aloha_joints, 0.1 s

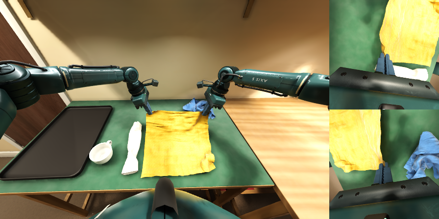R joints 99 40 -107 78 -69 72 -56, 546 -203 928, -1 24 -97, 100 0 -1, 2. L joints 100 25 -110 75 117 -63 131, 551 76 930, 0 -33 -94, -100 1 0, 2. Torso joints 373. Base. Head 0 40. Camera 115 0 1311, 77 0 -64, 0 -100 0
[1.740, 0.442, -1.924, 1.312, 2.048, -1.106, 2.295, 0.02, 1.720, 0.699, -1.873, 1.368, -1.204, 1.258, -0.984, 0.02, 0.373, 0.000, 0.000, 0.000, 0.000, 0.697]

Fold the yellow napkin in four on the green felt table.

[1.734, 0.436, -1.922, 1.299, 2.047, -1.106, 2.289, 0.00, 1.716, 0.694, -1.872, 1.358, -1.205, 1.257, -0.988, 0.00, 0.373, 0.000, 0.000, 0.000, 0.000, 0.698]
